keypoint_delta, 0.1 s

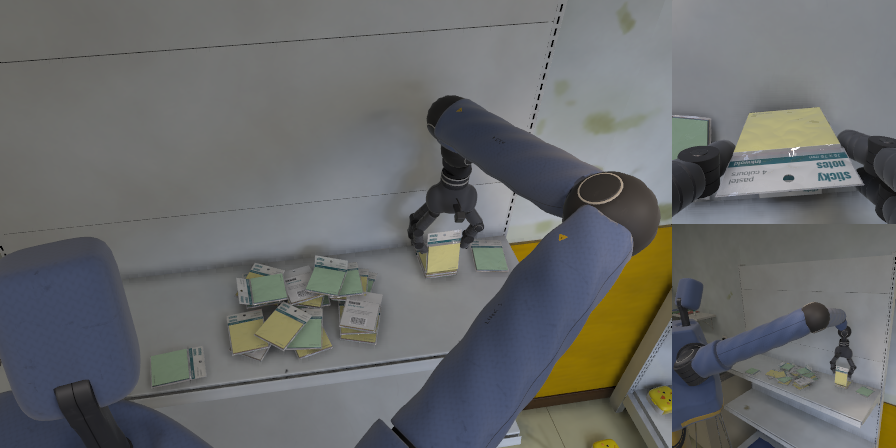R 249 975 1006, 0 100 0, -100 0 -2, 82, tips 0 -47 177, 15 49 178, -15 66 178. Base. Camera 1082, 0 67 74, 100 1 0

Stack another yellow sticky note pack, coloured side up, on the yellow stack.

R497511515495500501504500501t500502500i500496500m500500500 B500500500
